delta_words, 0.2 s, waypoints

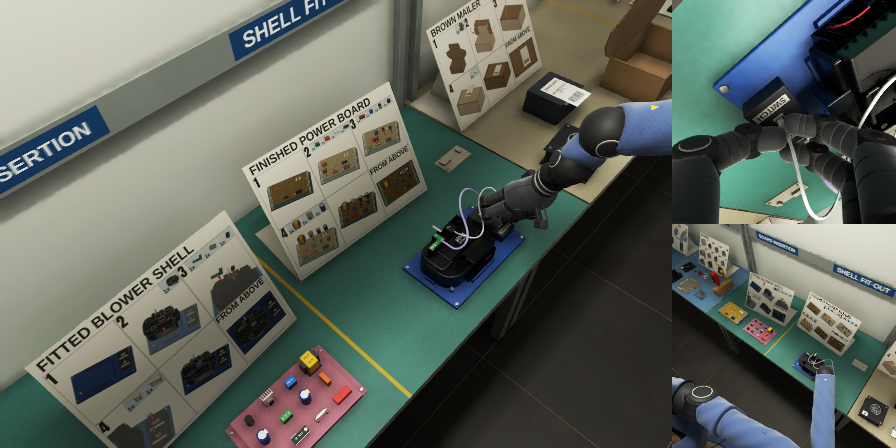R 315 959 773, -32 91 27, -95 -30 -10, 0, tips 0 -8 158, 15 9 160, -15 6 159. Base. Camera 1804, -6 78 63, 100 7 0

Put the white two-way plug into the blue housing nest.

R left 1 down 3 near 1 tipnear 2 tipright 1t500500499i500497499m500500500 B500500500
